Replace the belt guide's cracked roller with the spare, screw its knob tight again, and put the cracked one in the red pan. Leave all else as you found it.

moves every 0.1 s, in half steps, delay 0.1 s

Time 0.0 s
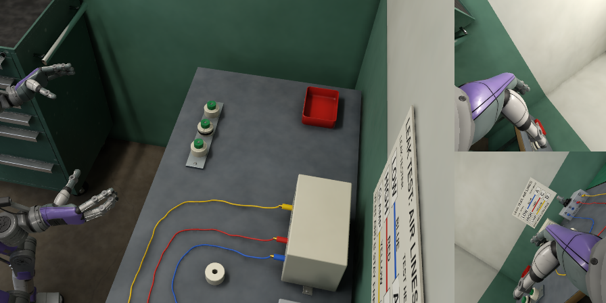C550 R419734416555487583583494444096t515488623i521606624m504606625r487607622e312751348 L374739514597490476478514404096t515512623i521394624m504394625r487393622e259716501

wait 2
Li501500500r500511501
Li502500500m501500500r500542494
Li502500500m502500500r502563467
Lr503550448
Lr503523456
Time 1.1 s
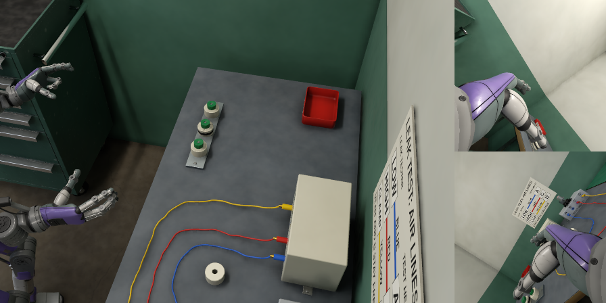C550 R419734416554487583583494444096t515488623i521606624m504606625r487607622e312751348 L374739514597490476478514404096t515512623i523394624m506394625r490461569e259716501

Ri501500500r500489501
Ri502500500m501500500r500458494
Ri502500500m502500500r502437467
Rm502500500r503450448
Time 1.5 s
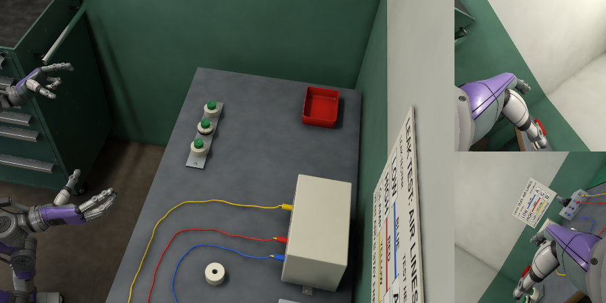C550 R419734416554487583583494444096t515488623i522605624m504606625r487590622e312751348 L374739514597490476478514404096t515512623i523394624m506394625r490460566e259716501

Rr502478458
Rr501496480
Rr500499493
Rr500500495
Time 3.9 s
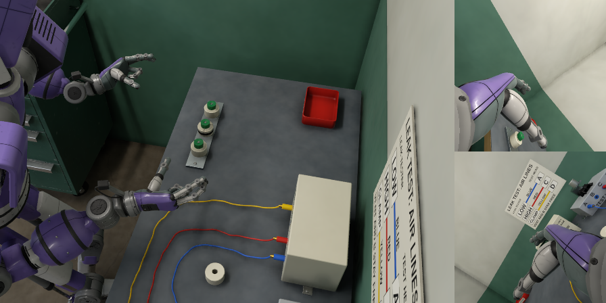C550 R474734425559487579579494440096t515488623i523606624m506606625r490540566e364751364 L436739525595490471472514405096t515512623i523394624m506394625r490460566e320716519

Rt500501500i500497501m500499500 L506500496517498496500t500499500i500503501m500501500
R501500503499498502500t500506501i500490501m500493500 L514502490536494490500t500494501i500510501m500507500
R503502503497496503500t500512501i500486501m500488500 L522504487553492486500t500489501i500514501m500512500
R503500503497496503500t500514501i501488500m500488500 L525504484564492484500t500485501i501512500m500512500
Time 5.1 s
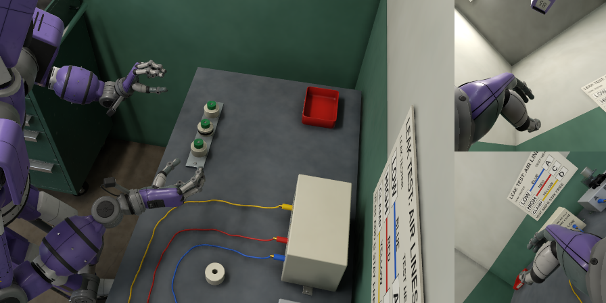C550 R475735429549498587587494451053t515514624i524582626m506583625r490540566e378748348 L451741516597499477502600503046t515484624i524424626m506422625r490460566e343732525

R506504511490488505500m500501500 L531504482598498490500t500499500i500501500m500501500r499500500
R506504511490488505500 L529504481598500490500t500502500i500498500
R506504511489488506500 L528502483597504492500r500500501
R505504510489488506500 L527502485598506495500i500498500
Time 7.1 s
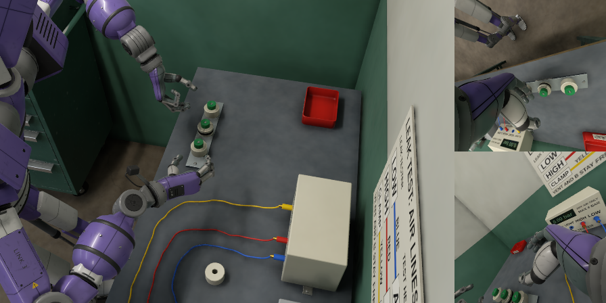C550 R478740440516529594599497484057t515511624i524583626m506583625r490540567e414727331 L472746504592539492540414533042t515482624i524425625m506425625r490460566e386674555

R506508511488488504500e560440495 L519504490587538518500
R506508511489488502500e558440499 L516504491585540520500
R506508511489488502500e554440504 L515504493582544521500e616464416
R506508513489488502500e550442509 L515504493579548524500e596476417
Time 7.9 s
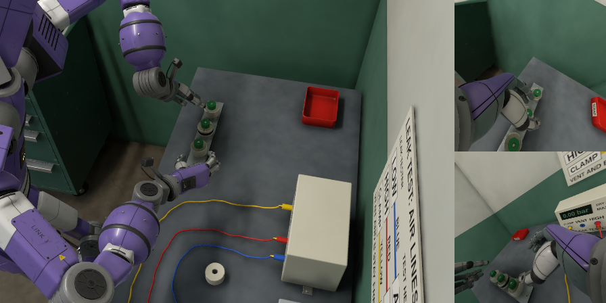C550 R480744445499544590600498501057t515511624i524583626m506583625r490540567e436703333 L479748501573568501535464414042t515482624i524425625m506425625r490460566e431661529

R505508515487488499500e538452525 L512506496559564529500e519518479
R505510515487488499500e533456526 L511508498555566530500e508506490
R505512515487488499500e532458529 L509508499552570533500e499502504
R505510515489488500500e527460530 L509506499545572532500e483498521
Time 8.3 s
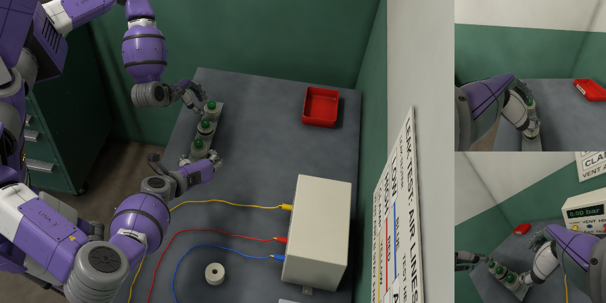C550 R481747448492552585599499510057t515511624i524583626m506583625r490540567e444694338 L481750501557582504492510401042t515482624i524425625m506425625r490460566e435665525

R506512513489488500500e523468528 L506510500538572534500e477486526
R506508513490490498500e520470527 L506508500534576534500e467478537
R503510510490492498500 L506510502528576534500e460472536
R503506510492492499500 L505512504522578536500e448476546
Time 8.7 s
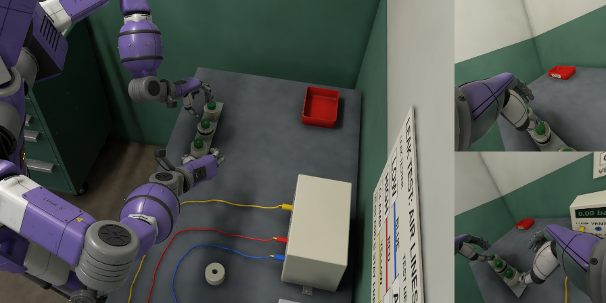C550 R482750450485558580598499519057t515511624i524583626m506583625r490540567e449687345 L482752501537593505439528426042t515482624i524425625m506425625r490460566e431663529

R504508506494494500500 L505514504516578536500e446478546
R504504506494494500500 L504514506508574535500e448486542
R500506504e511484517 L500520506502566533500e457498533
R502500505498498499500e509484516 L500520504500550523500e475504520
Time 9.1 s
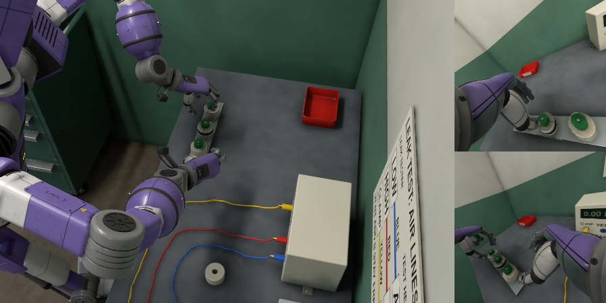C550 R482751452481563576597500524057t515511624i524583626m506583625r490540567e451684348 L482756501513599503404513476042t515482624i524425625m506425625r490460566e421658538

R499504504498498499500e506490511 L501522503498536516500e493508508
R502500501498498499500e505490510 L502514501497518507500
R500504500 L499510502499506504500
hold
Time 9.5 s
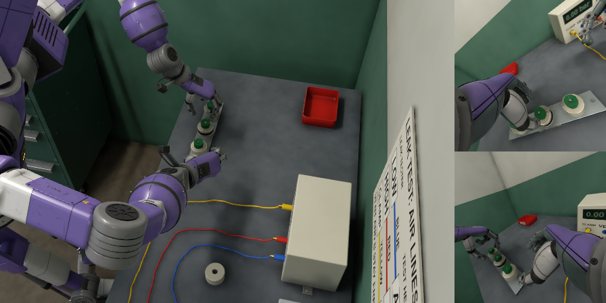C550 R483752452481564574597500525057t515511624i524583626m506583625r490540567e453681351 L481760502500600501400500503042t515482624i524425625m506425625r490460566e418659540

hold
hold
L503510499498500499500t500497500i500503500m500503500
L506522500t500490499i500505499m500505499r500500499
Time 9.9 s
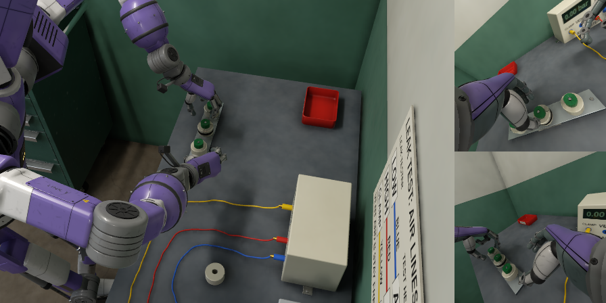C550 R483752452480564574597500525057t515511624i524583626m506583625r490540567e453681351 L482760502500600500400500504042t515482624i524425625m506425625r490460566e418659540

L507532503t500498500i500502500m500502500r500501500
L508536501t500491499i500505500m500504499r500500499
L504538500500502500500t500503501i500500501m500499501r500500501
L504534501
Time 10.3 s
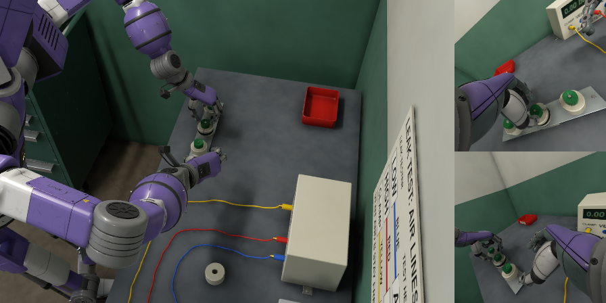C550 R483752452480564574597500525057t515511624i524583626m506583625r490540567e453681351 L483767502500600500400500504029t515474624i524430625m506430625r490460566e420664540

L502522501i500498500
L500510500
Lr500500499
hold
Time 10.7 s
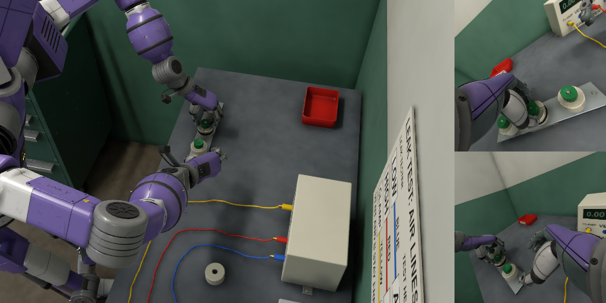C550 R483752453480564574597500525057t515511624i524583626m506583625r490540567e453681351 L483771502500600500400500505035t515478625i524428626m506428626r490460567e421668539

L500500500
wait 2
R499500502 L499500504 B500500499
R499500508500498500500 L495500509500498500500 B500500496
R498500516500496500500 L490500515500496500500 B500500492
R496500522500494500500 L488500521500494500500 B500500488
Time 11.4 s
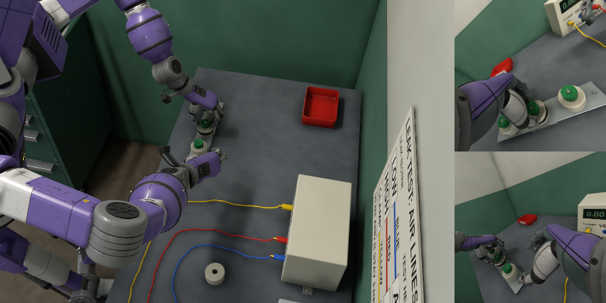C550 R483752453480564574597500526057t515511624i524583626m506583625r490540567e453681351 L483771503500600500400500505035t515478625i524428625m506428626r490460566e421669540

R496500528500492500500 L484500526500494500500 B500500484
R495500530500492500500 L480500531500492500500 B500500481
R494500532500492500500 L478500534500492500500 B500500480
R493500534500492500500 L478500534500492500500 B500500479
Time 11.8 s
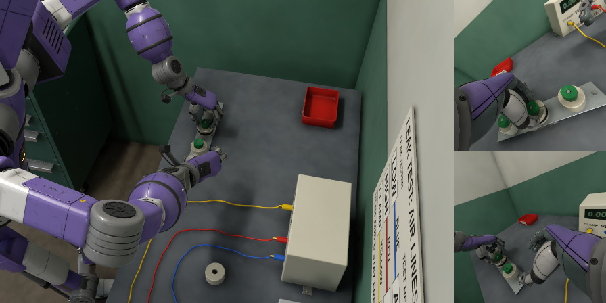C550 R483752453480564574596500526057t515511624i524583626m506583625r490540567e451681352 L483771503500600500400500504035t515478625i524428625m506428626r490460566e421669541

R493500534500492500500 L479500533500492500500 B500500479
R494500532500494500500 L482502531500492500500 B500500481
R496500528500494500500 L483502528500494500500 B500500484
R496500522500494500500 L488500521500494500500 B500500487
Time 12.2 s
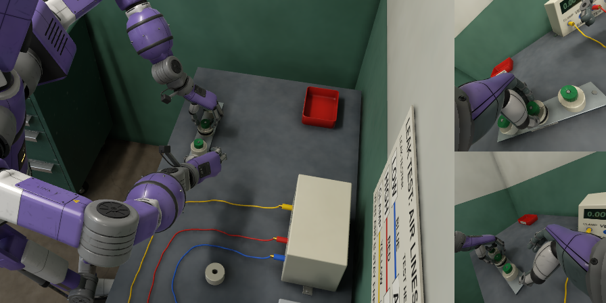C550 R483752453480564574597500526057t515511624i524583626m506583625r490540567e449681352 L483771503500600499400500504035t515478625i524428625m506428626r490460566e422669542

R497500514 L491500514 B500500491
R500498506 L495500507 B500500495
L499500504
hold
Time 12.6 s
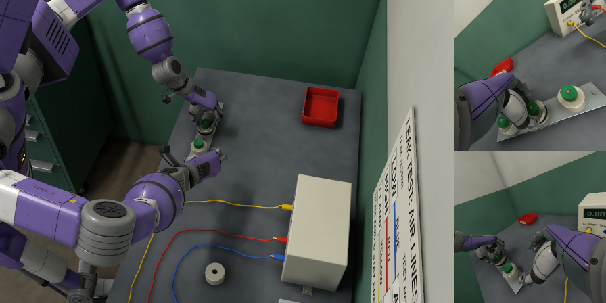C550 R483752453480564574597500526057t515511624i524583626m506583625r490540567e447682352 L483771502500600499400500505035t515479625i524428625m506428626r490460566e422670542

hold
hold
R500498500 L500498500
R500496500e503496499 L500496500e497502503
Re507496498 Le493506506
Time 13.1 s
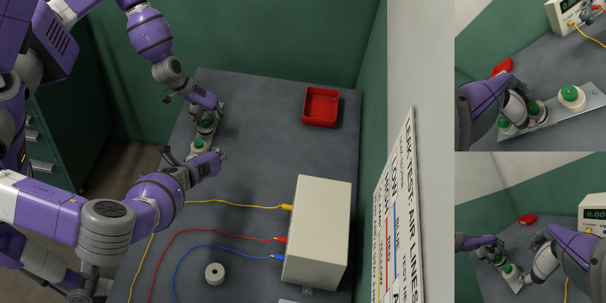C550 R483752453480564574597500526057t515511624i524583626m506583625r490540567e447681352 L483771503500600499400500505035t515478625i524428625m506428626r490460566e422670542

Re510498497 Le490512509
Re510498497 Le488516510
Re509496499 Le486516510
R500500500e508494501 L500500500e488516508
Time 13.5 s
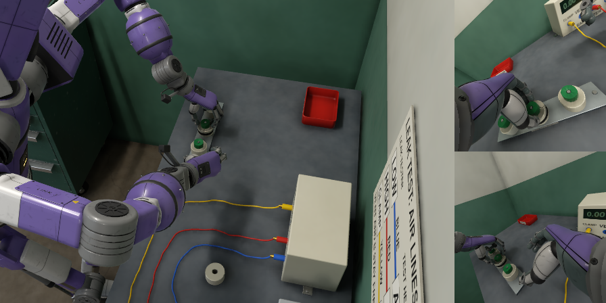C550 R483752453480564574597500525057t515511624i524583626m506583625r490540567e449681352 L483771503500600499400500505035t515479625i524428625m506428626r490460566e420672544

Re507494503 L500502500e490514505
R500502500 Le492510503
R500500500
hold
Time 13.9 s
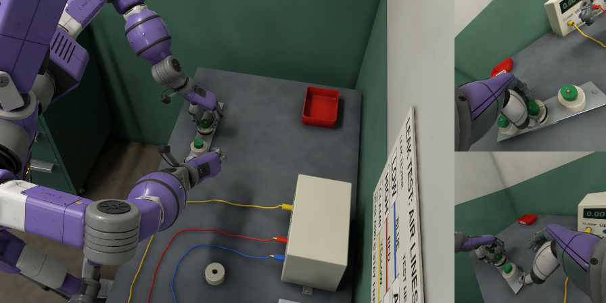C550 R482752453480564574597500525057t515511624i524583626m506583625r490540567e451681352 L483772503500600499400500505036t515479625i524428625m506428626r490460566e417675545

hold
hold
hold
Lt500497500i500502500m500503500
L501502498t500494500i500505500m500506500
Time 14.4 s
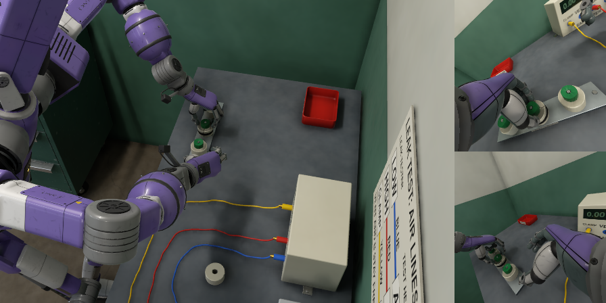C550 R483752453480564574597500526057t515511624i524583626m506583625r490540567e450680352 L483771503500600499400500505036t515478625i524428625m506428626r490460566e417675545

L501502498500498500500t500494500i500505500
L499500497t500494500i500505500m501506500
L499500497500496500500t500499500i500505500m500506500
L501500498500490500500i500506500m500503500
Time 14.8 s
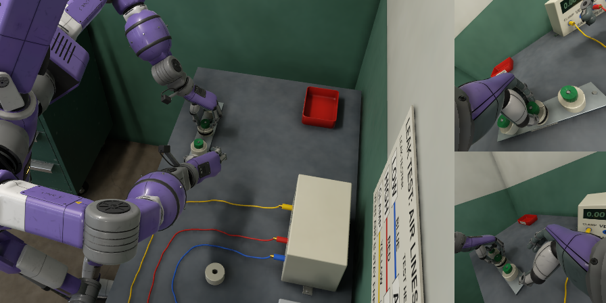C550 R483752453480564574597500526057t515511624i524583626m506583625r490540567e450680352 L483771502500600500400500504026t515474625i524434626m506434626r490460566e418675545

L500502500500474500500t501490497i500503499m500504498
L500502500499456502500t503475492i499508497m500509495r500500498
L500502500499426502500t505464486i498513495m499515493r500500497
L502500501500400500500t506464485i497516494m499517492r500500497
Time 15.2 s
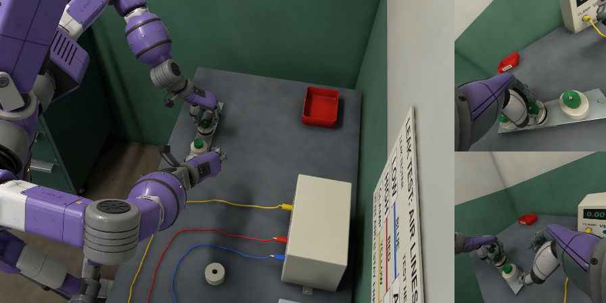C550 R483752453480564574597500526057t515511624i524583626m506583625r490540567e450680352 L483771502500600499401500485022t513473624i524436625m506435625r490460565e420676544

L501500503502388501500t510464485m499518492r500500497
L500500504502386501500t514465485m499519491r500500497
L499500504502386501500t517464485r500500497
R499500502 L499500502500386500500m498518492r500499497e556518442
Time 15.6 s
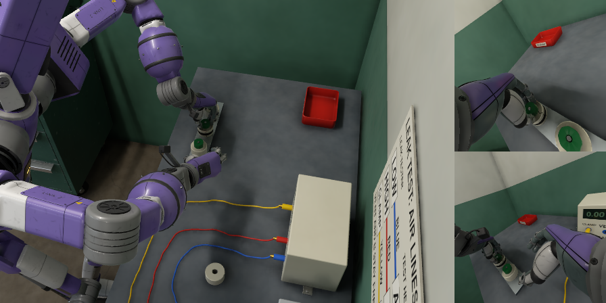C550 R483752452480564574597500525057t515511624i524583626m506583625r490540567e450680352 L483771502500600499439499421020t509472624i524438625m507435625r490460561e436677533

L502500501499386502500
L502500501499388502500t506464485i497517494m500516493r500499498
L502500501500388500500e528528466
L504500501500388500500t503465485r500499498
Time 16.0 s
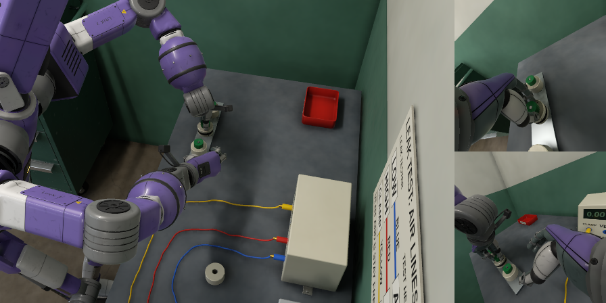C550 R483752453480564574597500526057t515511624i524583626m506583625r490540567e451680352 L483771502500600499519499402020t518472624i524436625m505438625r490459558e447680522

L504500501500388500500
L504500501500390500500e503532497
L503500503500386500500
L503500503498386499500e495510509
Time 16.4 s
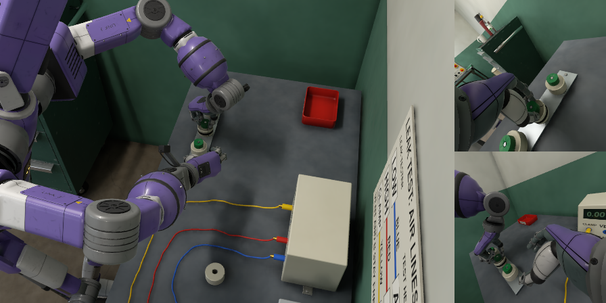C550 R483752453480564574597500526057t515511624i524583626m506583625r490540567e450680352 L483771502500600500585500447021t518471624i524435625m507437625r490458556e450687518

L501500503500386500500
L501500503500386500500
L500500504500386500500t502465485r500499500
L499500504498388499500e458484553
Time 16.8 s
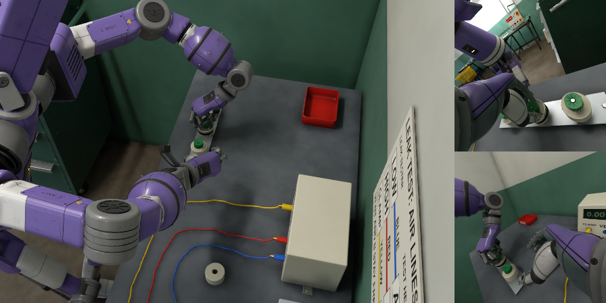C550 R483752453480564574597500525057t515511624i524583626m506583625r490540567e450680352 L483771502500600500596500528021t518472624i524435625m507437625r490458556e447689522

L499500504498386499500
L499500502500386500500
L499500502500386500500
L497500501500390500500
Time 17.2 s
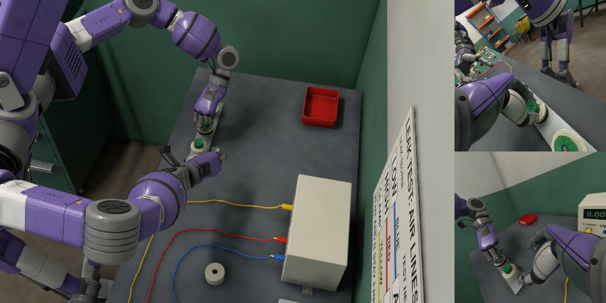C550 R483752453480564574597500526057t515511624i524583626m506583625r490540567e450680352 L483771502500600500543500590021t517472624i524436625m507437625r490457556e436686534

L497500501501388498500
L497500501501392498500
L498500499499410497500e440482528
L498500499497432497500
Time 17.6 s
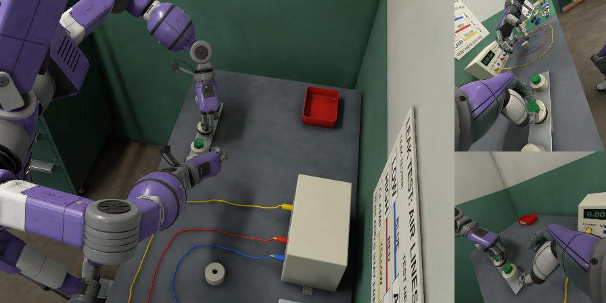C550 R483752453480564574597500526057t515511624i524583626m506583625r490540567e450680352 L483771502499600501464499593021t516471624i524435625m507436625r490457556e420682545

L498500499499464497500
L499500497t502465485
hold
hold
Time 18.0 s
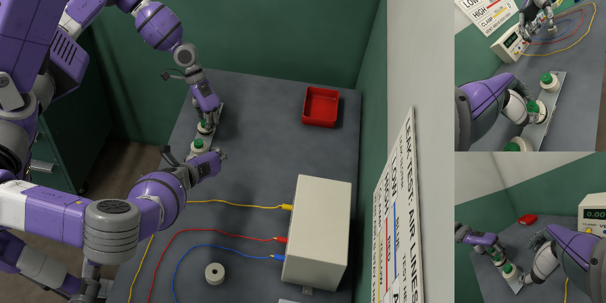C550 R483752453480564574597500526057t515511624i524583626m506583625r490540567e450680352 L483771502500600499436500577021t516472624i524436625m507436625r490457556e416678546

Lt501481494i499509497m499509496
L501500498500508500500t501500500i500501500m500501500
L501500498501524498500t500501500i500499500m500499500
L500500500501544498500t500501500i500498500m501498500
L499502502501572498500t500500499i500497500m500497500
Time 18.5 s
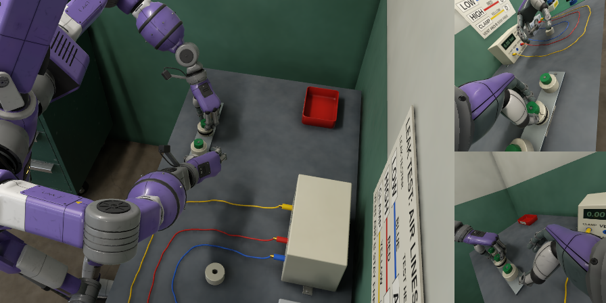C550 R483752453480564574597500526057t515511624i524583626m506583625r490540567e450680352 L483771502500600499442500582024t516475625i524435625m507436626r490457556e417680547

L500502500500598500500t500501500i500497500m500497500
L498500499500612500500t499506500i499493500m500493500r500502504
L501498498500612500500t499505500r500501505
L501500498500614500500t500503500i500498500m500497500r500501505e581518435
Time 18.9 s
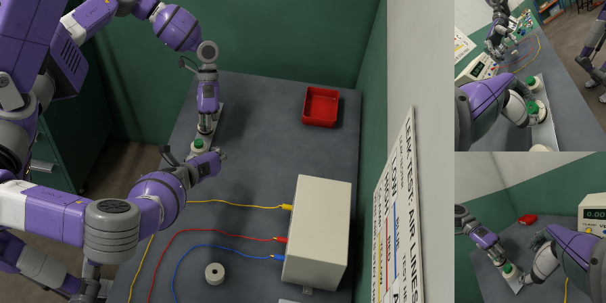C550 R483752453480564574597500525057t515511624i524583626m506583625r490540567e450680352 L483771502500600500504500600031t516476624i524430625m507431626r490457557e427684541

L500500500500616500500i500501500r500501505
L499502502503614499500t500499500r500501504
L502500501503612499500r500501504
L502500501503612499500
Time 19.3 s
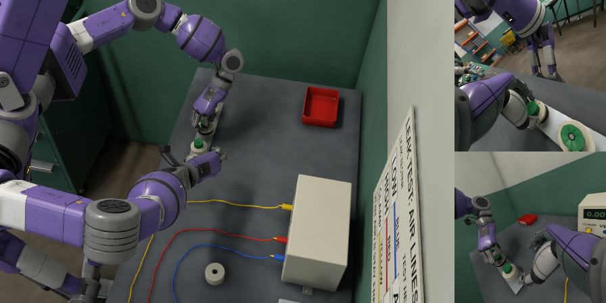C550 R483752453480564574597500525057t515511624i524583626m506583625r490540567e450680352 L483771502500600498577501564036t515479624i524428625m507428626r490459564e443687527

L501500503503614499500
L500500504505612498500e522484466
L500498504503612497500
L501498503503614497500
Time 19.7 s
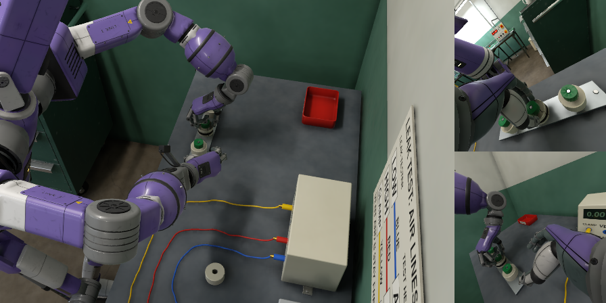C550 R483752453480564574597500526057t515511624i524583626m506583625r490540567e451680352 L483771502500600498599500487035t515478624i524428625m507428626r490460566e450685517

L502498501503616499500
L501500503503614499500e489476513
L501500503501612498500e480484529
L502500501499610497500
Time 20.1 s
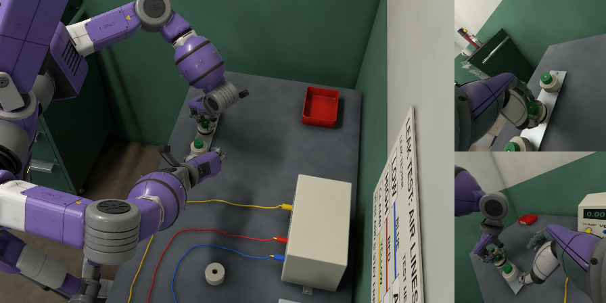C550 R483752453480564574597500526057t515511624i524583626m506583625r490540567e450680352 L483771502500600500556500417035t515478624i524428625m507428626r490460566e450679516

L500498500501610498500e472476534
L500498500501612498500
L500500500500612500500
L500500500500610500500e446486558
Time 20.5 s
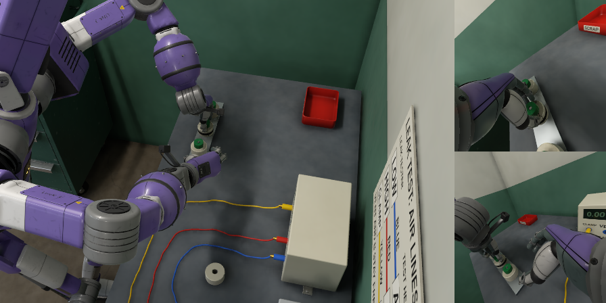C550 R483752453480564574597500526057t515511624i524583626m506583625r490540567e450680352 L483771502500600500476500403035t515478624i524428625m507428626r490460566e444674523

L500500500499610497500
L500500500499612497500
L499502502498608499500
L499500502498592499500
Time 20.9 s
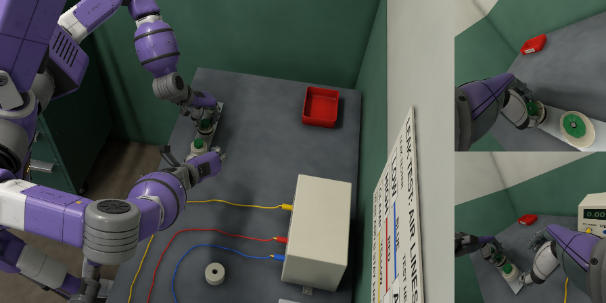C550 R483752453480564574597500526057t515511624i524583626m506583625r490540567e450680352 L483771502500600500412500453035t515478624i524428625m507428626r490460566e431671536

L499500502499570497500e449508534
L501500503501542498500e465512523
L500500504500514500500
hold
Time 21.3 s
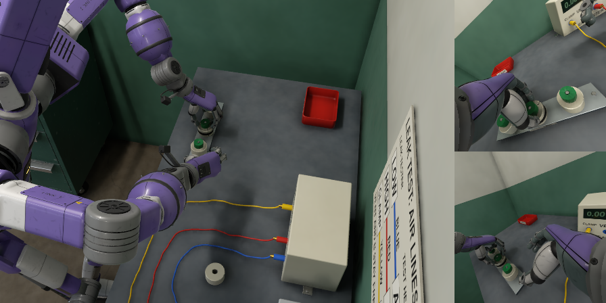C550 R483752453480564574597500526057t515511624i524583626m506583625r490540567e451680352 L483771502500600500400500504035t515478624i524428625m507428626r490460566e420672543

hold
Lt500497500i500503500m500503500
Lt500495500i500505500m500506500e497510503
L500500500500498500500t500495500i500505500
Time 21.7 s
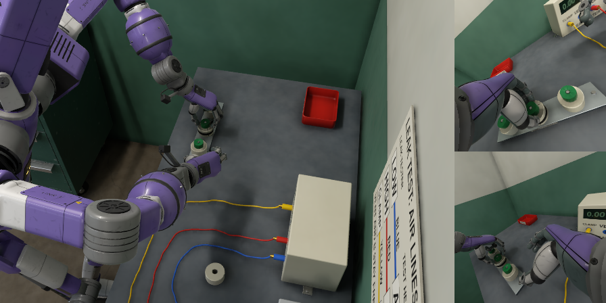C550 R483752453480564574597500526057t515511624i524583626m506583625r490540567e450680352 L483771502500600500400500505032t515477624i524430626m507430626r490460566e420672543

Lt500495500i500505500m500506500e493512506
L501500498500494500500t500499500i500505500m500506500
L502500501500488500500t500501500i500506500m500501500
L500500500500476500500t500493498i499503499m499504498
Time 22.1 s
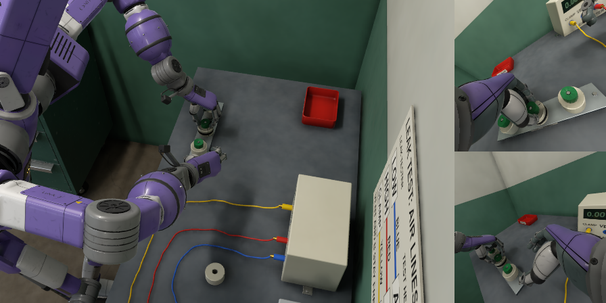C550 R483752453480564574597500526057t515511624i524583626m506583625r490540567e450680352 L483771502500600500400500501025t515475625i524435626m507435626r490460566e419674544

L498502499500456500500t502480494i499506497m499508496r500500497
L500500500500426500500t503477493i498508497m499510496
L502500501499402502500t503478493i499510497m500510496r500500497
L502500501500390500500t503476492i498511496m500511495r500500497
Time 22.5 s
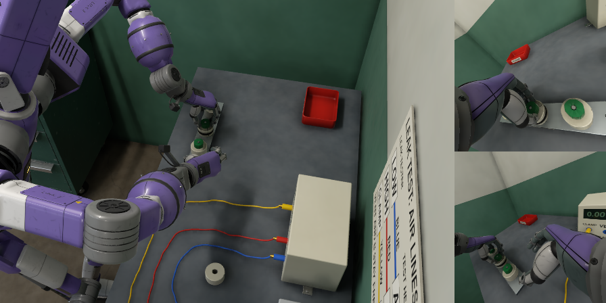C550 R483752453480564574597500526057t515511624i524583626m506583625r490540567e451680352 L483771502500600499408500461022t515472624i524436625m506436625r490460563e424675542

L502500501502386501500t503473491i498513496m500512495
L502498501502386501500t504472490m499513495r500500497
Re500502500 L500498500500386500500r500500497e557516440
L500500500499388502500
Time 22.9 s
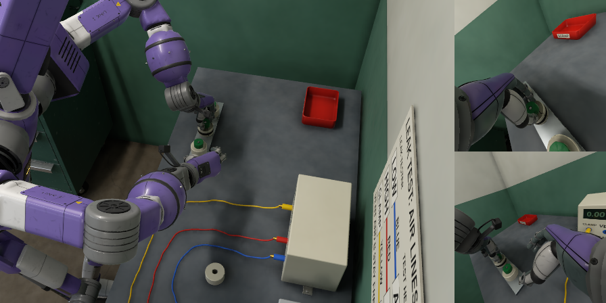C550 R483752453480564574597500526057t515511624i524583626m506583625r490540567e451680352 L483771502501600499468500405021t514472624i524436625m506436625r490459560e440676529

L502500501499388502500r500499497
L500500500499386502500
L500500500499386502500
L502500501499388502500r500499499
